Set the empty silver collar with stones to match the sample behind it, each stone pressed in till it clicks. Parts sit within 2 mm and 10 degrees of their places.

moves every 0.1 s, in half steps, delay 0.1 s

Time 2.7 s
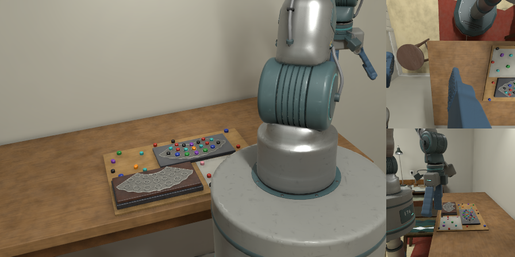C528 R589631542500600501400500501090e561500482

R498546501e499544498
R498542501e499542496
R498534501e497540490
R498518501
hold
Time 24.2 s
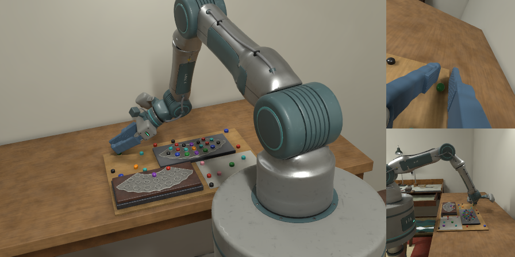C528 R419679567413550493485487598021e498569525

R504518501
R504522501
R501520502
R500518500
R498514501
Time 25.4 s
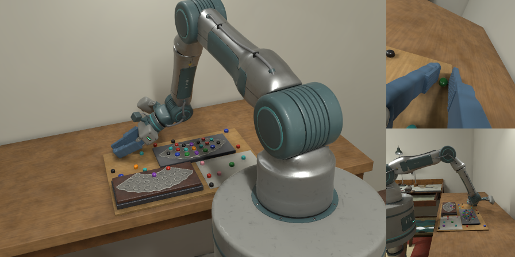C528 R420683567413550493485486598014e498573526

R498506501
hold
R499498498
R501484496
R512468484
R527460463498498499500
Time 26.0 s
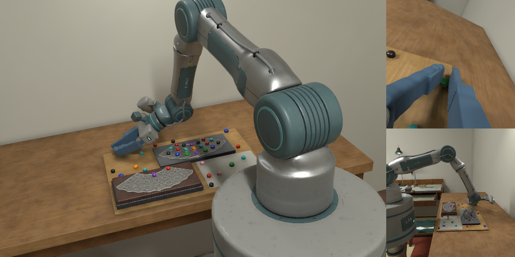C528 R420681567413550493485486598014e499569525

R545464441498496499500
R555470425496494499500
R560478415
R562484413496494501500
R564490412496494501500
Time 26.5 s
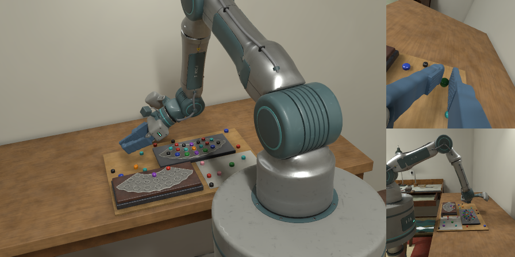C528 R433673550414550491483488598014e505554521

R564494412496494499500
R563496410496494499500
R563498410496494499500
R566500412496494499500
R564500412496494499500
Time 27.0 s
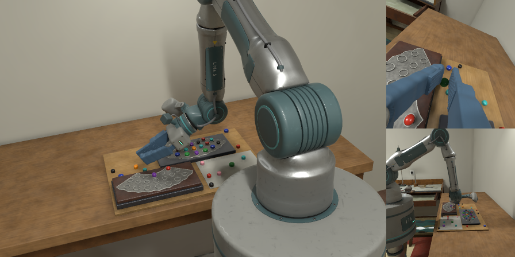C528 R450671529414550487480490597014e513546519

R562504415
R557510418498494499500
R544516437
R520520469498496501500
R504520493
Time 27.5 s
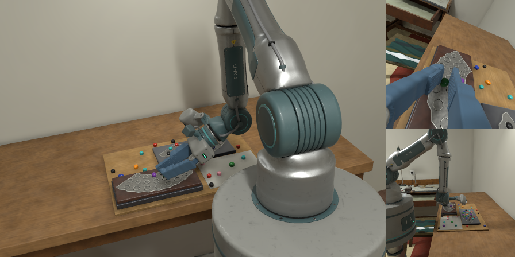C528 R463672511415550484477492597014e519546521

hold
hold
hold
R498508501
R498514501
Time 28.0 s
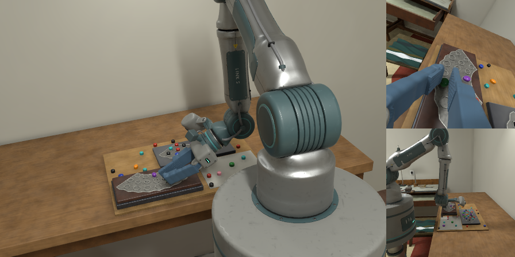C528 R464674510415550483476492597014e519549523

R498516501
R498514501
R498512501
R498510501
hold
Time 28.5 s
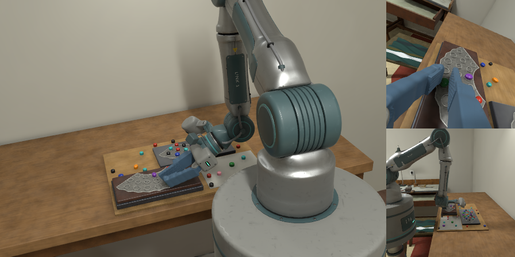C528 R464677510415549483476492597014e519551524

R498508501499500498500
hold
hold
R498502501500500500500
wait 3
R498504501500500500510
R498504501500500500504
hold
hold
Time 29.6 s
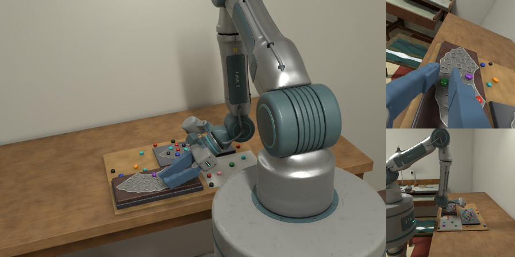C528 R464677510415549483476492597023e519551524

R498502501
R498496501
R498488499499500498500
R506484492
R515486487
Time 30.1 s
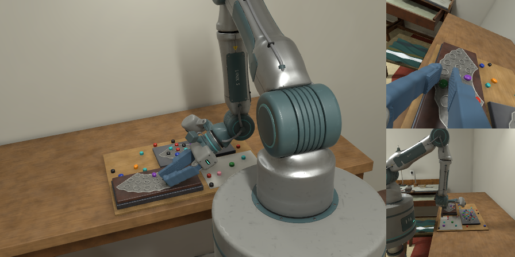C528 R464674509415550482476493597018e519548523

R516496489
R508506493
R501516498
R499520498
R498520501
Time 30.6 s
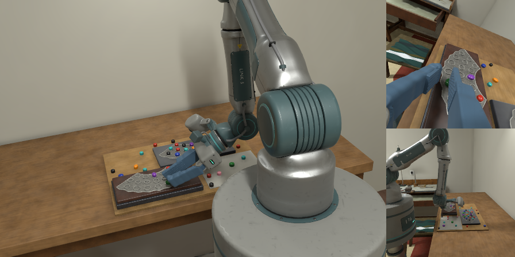C528 R467674508415549482476492597018e521548523

hold
hold
R498498501
R504480501501500496500
R533476507504500499500
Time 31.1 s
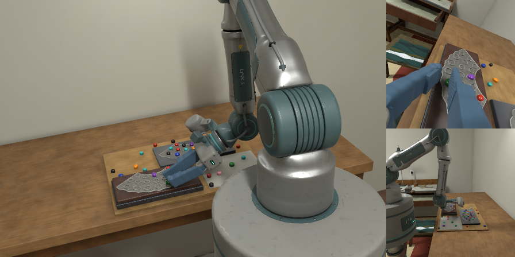C528 R467674508415549482476492597018e522549523

R567486514506500500500
R589504517507500502500
R591518517509500502500
R584532515509500502500
R570538512507500502500
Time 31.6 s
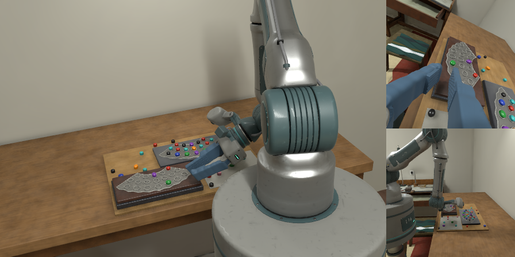C528 R485673511414550486476486596018e539546524

R542536508
R514528504
R498516501
hold
hold
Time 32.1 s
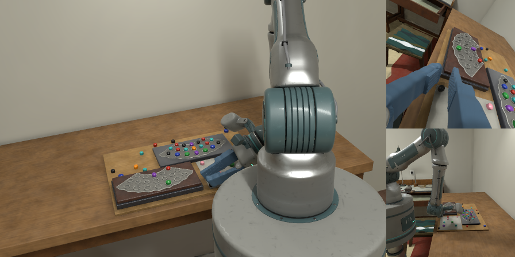C528 R493679513414549487476484596018e550554527

R498504501
hold
R501508502
R503514503
R504520505
R501520504
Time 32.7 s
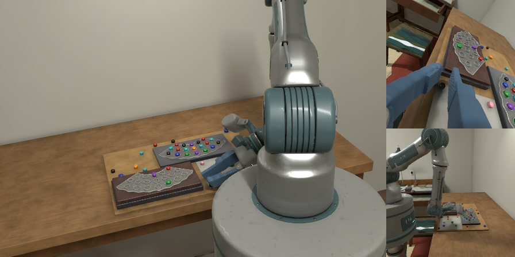C528 R494681513414549487476484596018e550556528

R498518501
R498514501501500498500
R498510501
hold
R498504499500500500500
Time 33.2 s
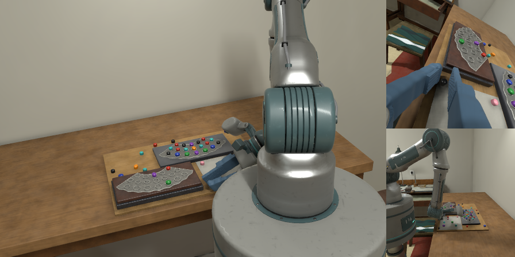C528 R494683513414550487476484596018e550558529

hold
hold
R500502500500500500489
hold
hold
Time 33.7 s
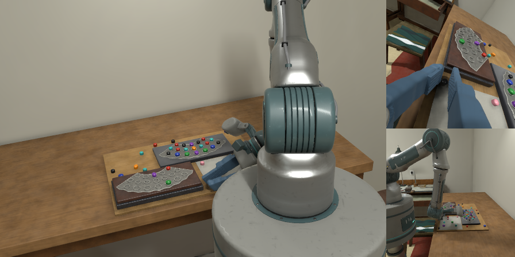C528 R494683513414550487476483596011e550558529

hold
R498502501
R496490501500500500496
R494476502
R485460505
R471452509498500499500
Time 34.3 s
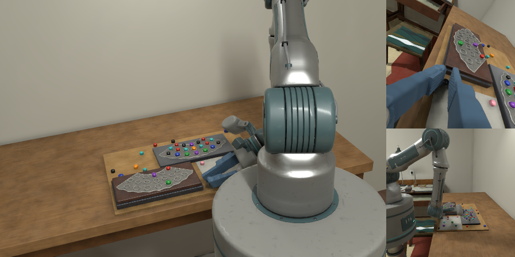C528 R494681513414550487476483596011e550555528

R449456517496500499500
R430466525494500500500
R421486528494500500500
R428502526496500499500
R455516516
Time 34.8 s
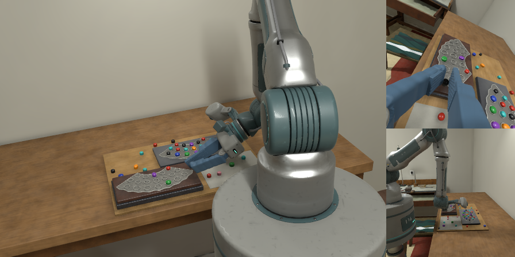C528 R478671518415550484475488596011e533546523

R481522508
hold
hold
R500504500
hold
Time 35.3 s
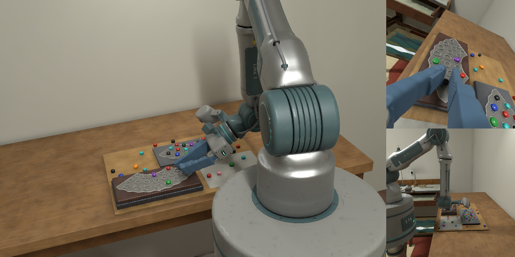C528 R475674520415550485476488596011e531548525

hold
R498506501
R498512501
R498514501
R500512500
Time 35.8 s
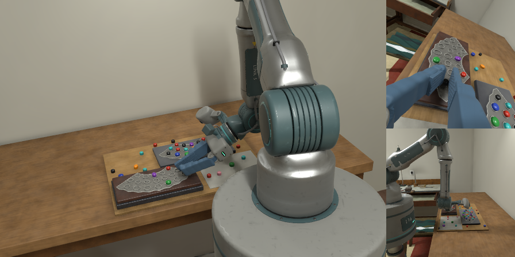C528 R475675520415550485476488596011e531549525

R500510500
R498510501
hold
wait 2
R498502501
hold
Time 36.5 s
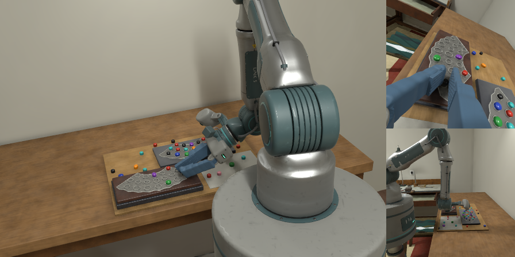C528 R475677520415550485476488596011e531551526

hold
hold
R498502501500500500510
R498502501500500500505
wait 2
R498500501
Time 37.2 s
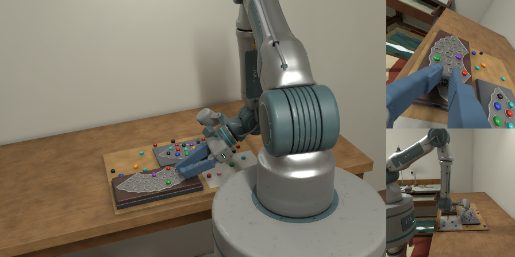C528 R475677520415550485476488596016e531551526

R498492501
R503486497
R510484491
R515490487
R512502490
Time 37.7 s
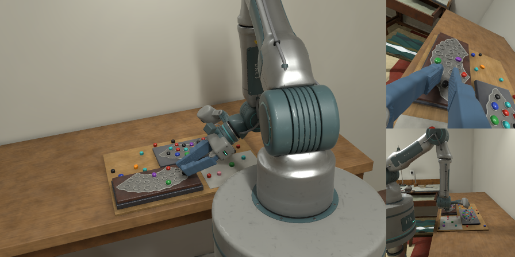C528 R477673519415550485476488596016e533547524

R505514494498500501500
R499520498
R498520501
hold
R496518499
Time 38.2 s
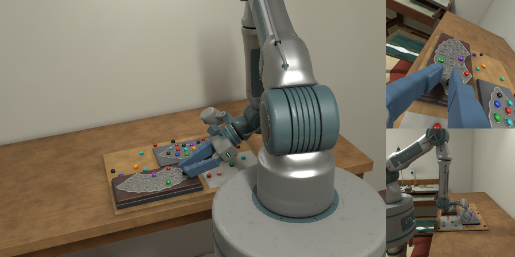C528 R478674518414548484476488596016e534550526

hold
hold
R498502501
R506488505501502496500
R530490516504506499500
R555502525506510500500
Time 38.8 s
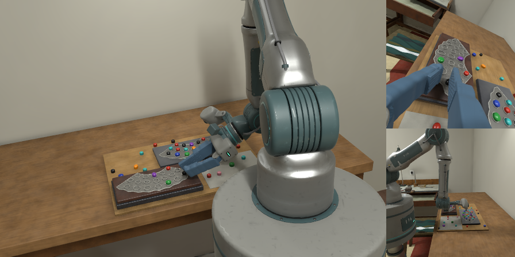C528 R478673518414549485476488596016e534548525

R565520531504512501500
R557530529504510501500
R535532519504506501500
R512526507
R498516501
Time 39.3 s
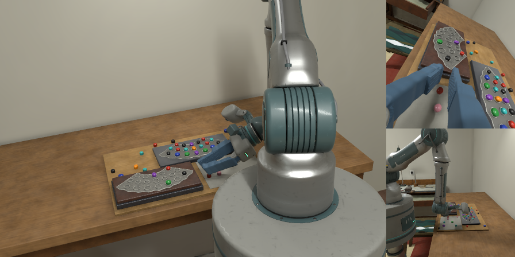C528 R492677525413549494484484597016e548552527

hold
hold
hold
R501510502
R503516503499502498500
R502520501
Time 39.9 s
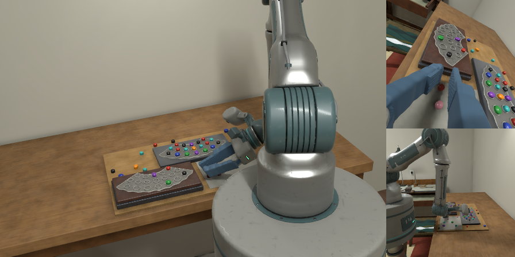C528 R492679525413549494484483597016e548554528

R500520500
R500518500
R498514501
R498508501
hold
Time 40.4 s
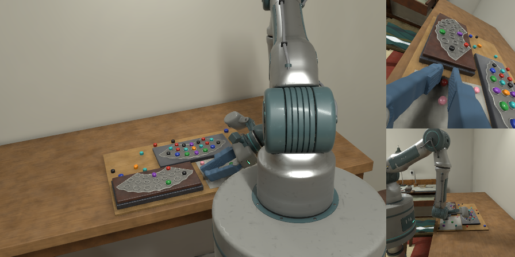C528 R493683525413549495485484598016e549558529

R498506501500500500503
hold
hold
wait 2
R498506499500500500490
hold
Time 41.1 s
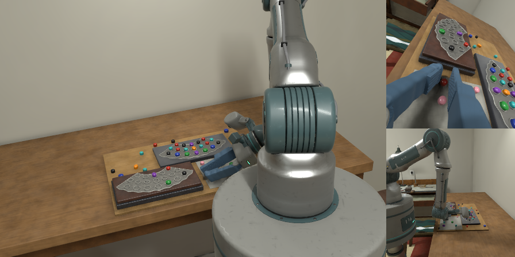C528 R492683525413549495485484598016e549558529

hold
hold
R498496499
R496482499499500498495
R482462497
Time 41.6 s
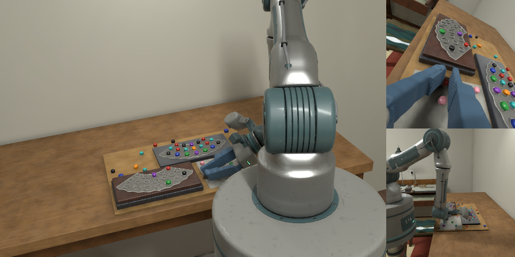C528 R492682525413549495485484598011e549556529

R461450495499502498500
R435450490496506499500
R411464487494508500500
R402482485494508502500
R402500485496510501500
